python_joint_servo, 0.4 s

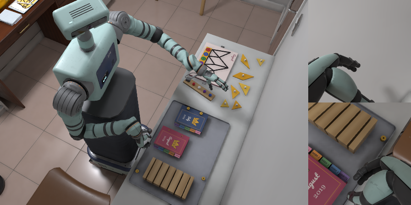R joints -11 4 -20 124 35 -117 161, 321 -143 82, 38 58 -72, -3 -77 -64, 23, tips 12 22 104, 20 57 105, 6 57 105. L joints 26 40 -29 97 11 -29 51, 593 199 227, 63 -20 -75, -72 22 -66, 81, tips 13 10 103, 20 -89 104, 6 -90 105. Torso joints 350. Base. Camera 547 -639 1438, -18 46 -87, 94 33 -2
right.servo_j([-0.184, 0.071, -0.352, 2.168, 0.603, -2.045, 2.814])
right.gripper.move(0.023)
right.move_thumb(0.012, 0.022, 0.104)
right.move_index(0.020, 0.057, 0.105)
right.move_middle(0.006, 0.057, 0.105)
left.servo_j([0.445, 0.692, -0.507, 1.686, 0.190, -0.506, 0.888])
left.gripper.move(0.081)
left.move_thumb(0.013, 0.010, 0.103)
left.move_index(0.020, -0.089, 0.104)
left.move_middle(0.006, -0.090, 0.105)
torso.move(0.350)
base.move(0.000, 0.000, 0.000)

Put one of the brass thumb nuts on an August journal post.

right.servo_j([-0.149, 0.210, -0.359, 2.199, 0.662, -2.114, 2.645])
left.servo_j([0.444, 0.692, -0.507, 1.686, 0.189, -0.505, 0.888])
